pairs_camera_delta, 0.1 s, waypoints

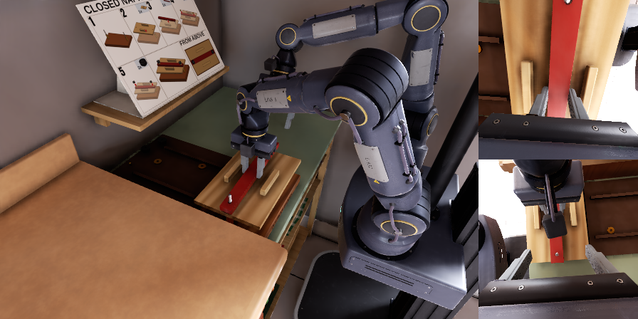R 89 -113 909, -21 95 25, -89 -29 36, 95. L 37 31 879, 0 79 62, 88 29 -37, 33. Base. Camera 680, 1 -79 -61

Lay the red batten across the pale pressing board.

R: position x=+0 y=+0 z=+0 rotation rx=+0.1 ry=+0.4 rz=-0.6 | L: position x=+0 y=+9 z=+6 rotation rx=-0.6 ry=-0.3 rz=+0.0 grip=-10 | base forward=+0 left=+0 turn_left=+0.0
